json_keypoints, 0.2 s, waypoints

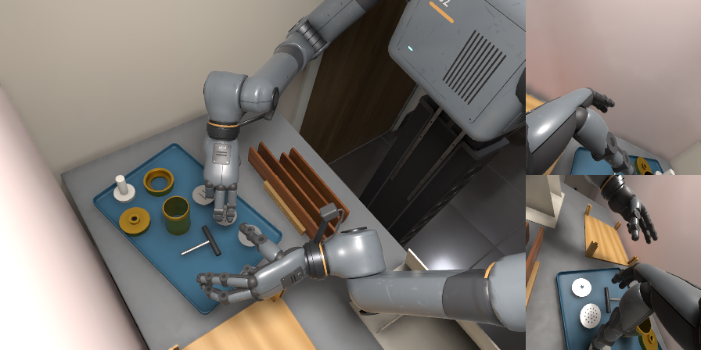R 509 -71 115, -1 0 -100, 50 87 -1, 96, tips 17 -10 123, 29 102 125, 6 103 125, -13 40 67. L 586 86 198, 47 -80 -37, -86 -51 1, 96, tips 17 13 122, 29 -106 123, 6 -107 125, -13 -40 67. Base. Camera 723 312 832, -35 -45 -82, -87 47 12
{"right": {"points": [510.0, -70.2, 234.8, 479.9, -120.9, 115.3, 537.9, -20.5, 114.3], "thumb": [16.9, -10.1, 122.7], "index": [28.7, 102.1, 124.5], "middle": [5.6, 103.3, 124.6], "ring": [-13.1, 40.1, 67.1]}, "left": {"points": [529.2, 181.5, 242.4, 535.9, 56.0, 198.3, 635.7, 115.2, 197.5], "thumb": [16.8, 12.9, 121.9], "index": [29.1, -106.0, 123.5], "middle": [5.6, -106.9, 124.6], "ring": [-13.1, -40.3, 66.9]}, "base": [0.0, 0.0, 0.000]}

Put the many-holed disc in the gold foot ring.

{"right": {"points": [509.3, -69.8, 206.3, 484.8, -111.7, 86.6, 532.5, -28.9, 86.0], "thumb": [16.9, 1.2, 123.8], "index": [27.7, 90.9, 124.9], "middle": [5.6, 91.7, 124.6], "ring": [-13.0, 40.2, 67.7]}, "left": {"points": [529.0, 181.5, 242.0, 535.9, 55.9, 197.9, 635.6, 115.2, 197.2], "thumb": [16.8, 12.6, 122.0], "ring": [-13.0, -40.3, 66.8]}, "base": [-0.2, 0.0, 0.000]}
